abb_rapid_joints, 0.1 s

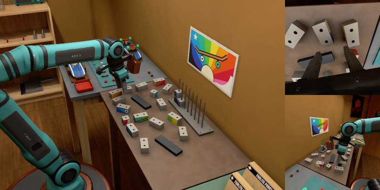R joints -8 -26 126 -2 71 8, 423 46 70, 18 0 -98, -1 100 0, 50. Camera -141 -1042 801, 45 72 -53, 85 -53 0
MoveAbsJ [-8.2,-26.4,125.6,-1.5,70.5,7.8], vmax, fine, tool0;
g_MoveTo 49.9;

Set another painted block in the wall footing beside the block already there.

MoveAbsJ [-6.0,-29.3,128.3,0.0,69.1,-0.6], vmax, fine, tool0;
